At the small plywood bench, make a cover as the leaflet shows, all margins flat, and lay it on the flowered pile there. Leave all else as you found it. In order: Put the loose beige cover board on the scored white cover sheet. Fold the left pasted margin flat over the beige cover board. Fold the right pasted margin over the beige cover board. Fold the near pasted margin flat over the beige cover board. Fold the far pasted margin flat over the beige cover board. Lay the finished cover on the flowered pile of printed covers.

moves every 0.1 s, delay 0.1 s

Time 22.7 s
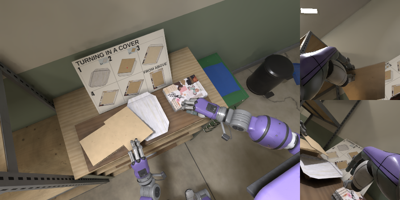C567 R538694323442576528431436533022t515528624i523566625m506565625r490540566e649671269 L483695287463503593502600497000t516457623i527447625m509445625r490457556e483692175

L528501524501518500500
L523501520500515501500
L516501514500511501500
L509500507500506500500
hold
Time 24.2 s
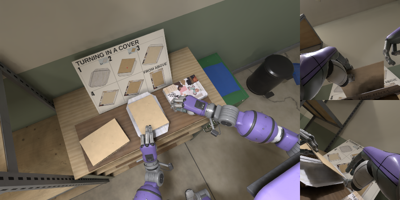C567 R525696327441576525430436530017t515531624i523563625m506564625r490540566e638673277 L496701303487505599517598497000t516457623i521446625m509446625r490457556e486694190

R483502504t500499500r500500501
R492501502500499500500
Ri500501500 L501500500
Rt500499500
hold
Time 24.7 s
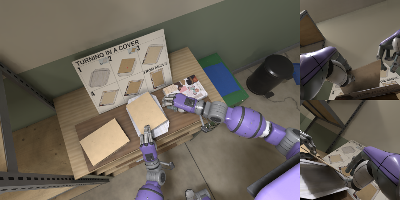C567 R517696329440576523429436528016t515532624i523562625m506563625r490540566e631673282 L496702303486507599522598497000t516458623i519447625m508447625r490457556e487695190

L500500500499501501500
L500498500497503504500
L500496499496505508500
L500498499495507511500
L500502499494507511500
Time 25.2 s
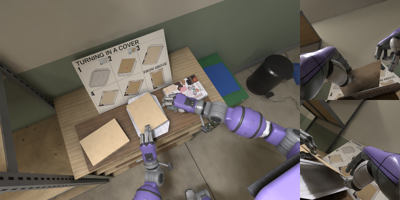C567 R517696329440576523429435528016t515531624i523563625m506563625r490540566e631673282 L496701303489509599515599492000t516458623i519447625m508447624r490457556e484693189

L500505499496505508500
L501507499498503504500t503473487m497515491
L501507499498501501500
L500505500497501500500
L500503500m500513492
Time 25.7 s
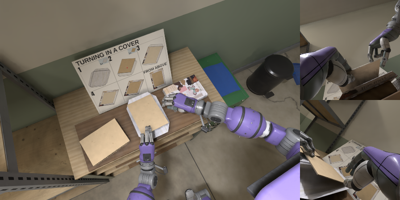C567 R517696329440576523429436528016t515531624i523563625m506563625r490540566e631673282 L496704303495515599502599485000t515458623i518447625m505448624r490457556e478691188

L500501500499500500500
hold
Lt504473486m504510494
L499499500501500500500
L499496501507499501500t503473487i502517492
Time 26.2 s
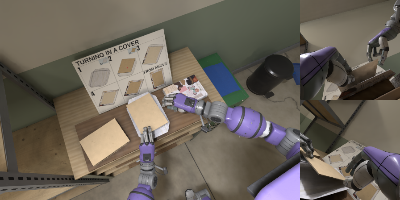C567 R517696329440576523429436528016t515531624i523563625m506563625r490540566e631673282 L496704303496517598502599483000t514458624i518447625m503448624r490457556e478691188

L500493502514498503500m499513492
L501494502511500505500
L502497501504503506500t502473487i502518491
L500500500497503503500
L500503499492502501500t501474487i501517492
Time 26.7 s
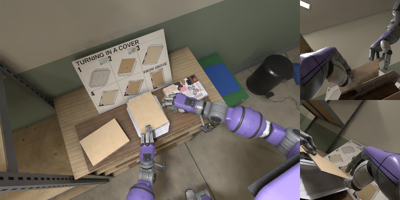C567 R517696329440576523429436528016t515531624i523563625m506563625r490540566e631673282 L497702304496503600496600497000t515458623i518447625m506448624r490457556e479691192

L501505499490501500500t500473487i499513494
L501506498490501500500i498511495m498515491
L500504499494501500500i497509496
L500502499
hold
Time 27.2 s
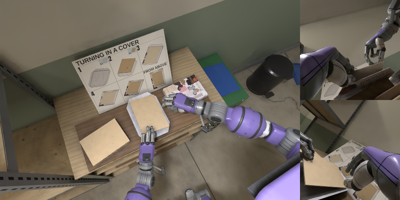C567 R517696329440576523429435528016t515531624i523563625m506563625r490540566e631673282 L497704303498517599495598483000t515459624i525448625m507447624r490457556e476690188

hold
hold
Li497511495
hold
hold
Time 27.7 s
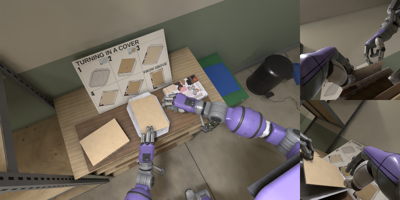C567 R517696329440576523429436528016t515531624i523563625m506563625r490540566e631673282 L497704303498517599495598483000t515458624i524447625m508447624r490457556e476689188

L500493501501498497500
L499486501502497494500e502501499
L499486501504496492500
L499490501505495491500
L500495501504495491500
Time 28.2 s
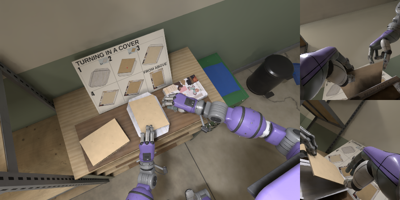C567 R517696329440576523429435528016t515531624i523563625m506563625r490540566e631673282 L496700303496514599503599486000t515458624i524447625m508447624r490457556e477690188

L500497500503497494500
L500499500502498497500
hold
hold
Lt501473487m497516490
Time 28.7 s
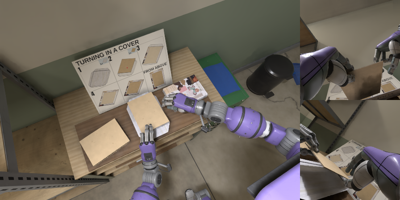C567 R517696329440576523429436528016t515531624i523563625m506563625r490540566e631673282 L496698304491510599513599491000t515458624i524447625m508447624r490457556e482692188

L500500500
L500503499499501501500
L500506498497502501500
L500508499497502501500m498515491
L500509500498501500500
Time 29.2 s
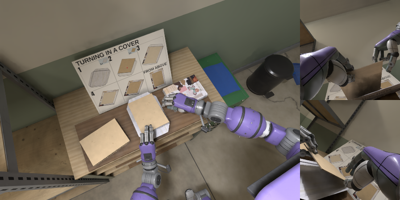C567 R517696329440576523429436528016t515531624i523563625m506563625r490540566e631673282 L496700303493513599512599488000t515458624i524447625m507447624r490457556e481692188

L500508501
L500505500
L500503500
L500501500499500500500
hold
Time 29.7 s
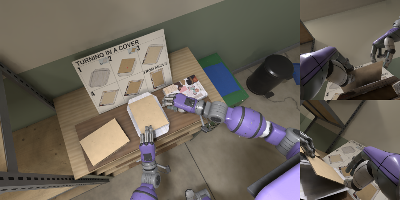C567 R517696329440576523429436528016t515531624i523563625m506563625r490540566e631673282 L496703303494514599512598487000t515458624i524447625m507447624r490457556e481692188

hold
R492502502 L500500500500499500500
R483504505500499500500 Lt501480491i498509496m498512493
R470506509500498500500 Lt500493498i499503499m499504498
R460508512500497500500 Lt500501500i500499500m500499500
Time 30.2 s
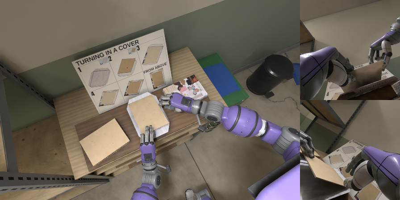C567 R512698330440576523429435527016t515531624i523563625m506563625r490540566e628673283 L496703303493515599512598486000t516458624i525447625m508447624r490457556e481692188

R455509512500497500500 Lt499501500i500499500
R457509512500497500500 Lt500501500i500498500m500498500
R461511510500497500500 Lt500502500i500498500m500498500
R471513510 L500501500t500505500i500494500m500494500r500501501
R485512508500499499500 L501504499498501503500t499509500i500493500m499493500r500501505
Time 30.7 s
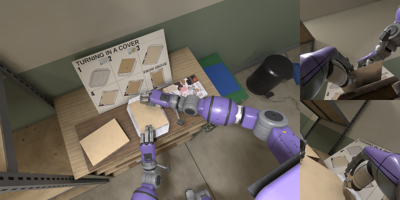C567 R490703336438576519427435523016t515531624i523563625m506563625r490540566e606663296 L496703303493515599512598486003t516462624i524444625m508444625r490457556e481692188

R496510504 L501507499497501506500m499494500
R501509501 L501505499498501505500i499497500r500501505
R500510499 L501502500r500501505
R500506500
R500504500t500498501 Li500499500r500501503
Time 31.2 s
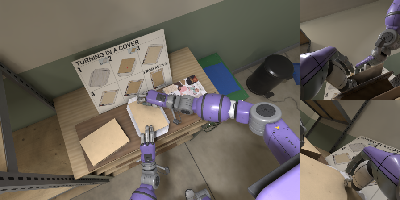C567 R488708337439577519427436523014t515534623i523563625m506563625r490540566e599656300 L497705303493517598506598483019t515471624i524437625m507437625r490459564e480692188

Rt500496501 Lt501499500
hold
Rt500495501 Lt501498500
Rt500494502 L500500500500500501500
R500503499t500493502 L501500498499500503500
R499503499500501500500 L503500495498501504500
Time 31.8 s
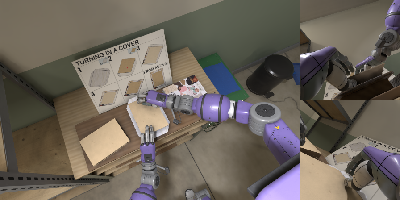C567 R488708337439577519427436523014t515534623i523563625m506563625r490540566e598656300 L497705303493517598505598483019t515471625i524436625m507437625r490460566e480692188

R499504499t500492502 L506500488498501503500t500497499
R500505499 L508501483
Rt500491502 L507501485498500500500
R500505499 L506500488495500499500
L504500489491500499500
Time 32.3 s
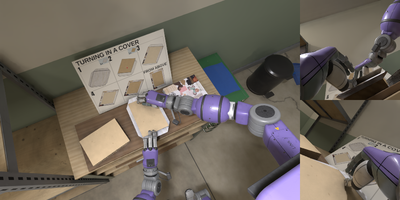C567 R488709337438576519427436524015t515533624i523563625m506563625r490540566e598658300 L500706297493520598501598480018t515470624i524436625m507437625r490460566e480691181

Rt500493501 L504500488487500499500t500500501e498494478
L503500488484500499500t500501500e501494475
L503501489484500499500t500501500e506496475
Rt500493501 L503501493491500499500t500501500
hold
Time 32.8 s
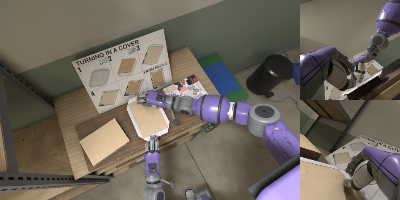C567 R488709337439576519427436524017t515531625i523563625m506563625r490540566e598658299 L502707290493543590503590457017t515469624i524436625m507437625r490460566e481689169

R500503500 L500500500
L499500500500500500500
hold
L498500500499502500500t500503500i500498500m499497500
L492499499496507501500
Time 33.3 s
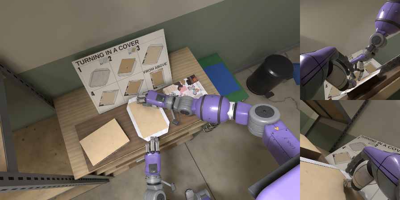C567 R488709337439576519427436524017t515531624i523563625m506563625r490540566e598658300 L502707290493545589504589455018t515470624i524436625m507437625r490460566e481688168

L486498499492512501500t500503500i500497500m500496500
L484498499490515501500t500502500
R500502499 L487499500490516501500t500503500i500497500m500497500
R501496499 L488500501490516501500t500502500
R501492498 L488501502490514501500t500503500i500497500m500497500
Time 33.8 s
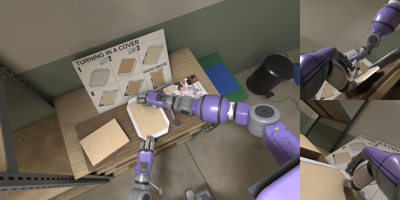C567 R488709337439577519427436524017t515531624i523563625m506563625r490540566e598658299 L497707289511557582491582444026t515474624i524433625m506432625r490460566e465678169

R506492494500501500500 L490501503492507501500
R509495489t500503499 L494501503494501500500
R514499488500502500500t500506499 L498501503495499500500
R516498490501503501500 L498500504496498501500
R516501490500504500500 L497500504496498501500t500502500i500498500m500499500
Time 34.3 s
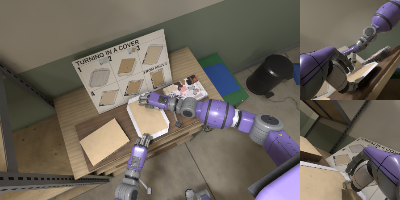C567 R491706333439577520427436525020t515528625i523563625m506563625r490540566e605670292 L493708290519567571484574435032t515476624i524430625m506429625r490460566e457672173

R512500487500504500500 L499497507497497501500
R510502482500504500500t500501500 L494500505495494502500e578550494
R510503480500504500500 L489505501492492502500e573540500
R509504482500503501500 L488508503492492502500e543522508
R505508489 L490509514496495501500
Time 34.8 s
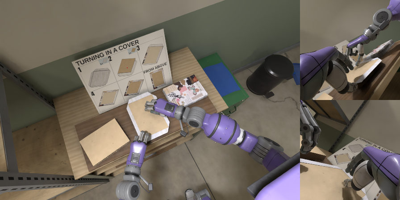C567 R498706326441577524429436530017t515531625i523563625m506563625r490540566e610685275 L490708292512574566487567427035t514478624i524428625m506428625r490460566e485691170

R501510495500501500500 L491510523
L490505526
L491499523
R500501500 L493495517
Rt500498500 L496493511
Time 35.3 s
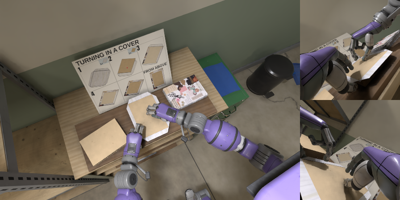C567 R500709323441577526430436531015t515532624i523563625m506563625r490540566e611688270 L485711302509577564490564424035t514478624i524428625m506428625r490460566e486694181

L500492507
L502491504
Rt500497500 L503491503t501499500
Rt500497501 L504492502
R500501500t500497501 L505494502
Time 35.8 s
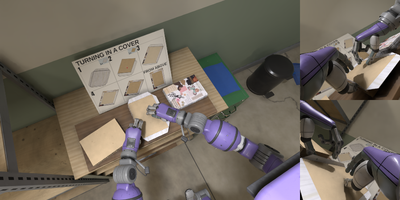C567 R500709323441577526430436531015t515532624i523563625m506563625r490540566e611688270 L485707306508577564490564424036t514479624i524428625m506428625r490460566e487695185

R500502500 L505497503t501498500
Rt500496501 L506500503t501499500
L506504503
L505507502
Rt500495501 L503507502
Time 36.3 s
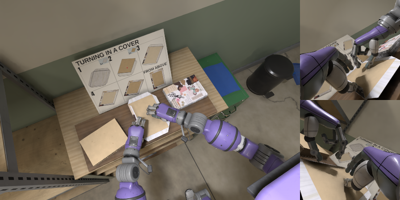C567 R500709323441576526430436531015t515533624i523563625m506563625r490540566e611688270 L488706307508577564490564424034t515478624i524428625m506428625r490460566e490696186

hold
Rt500494501 Lt500502500
L500502500t499504500
hold
R500500500t500494502 L500500500t499505501
R500495500t500493502 L499495500t499506501
R502491497 L499491500
